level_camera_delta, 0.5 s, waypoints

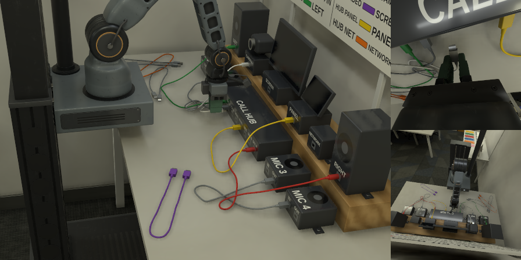R 101 833 1539, 1 100 0, 17 -1 -98, 15. Base. Camera 889, 2 51 86, 100 -4 0

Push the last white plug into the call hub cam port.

R500502501500492500486 B500500500
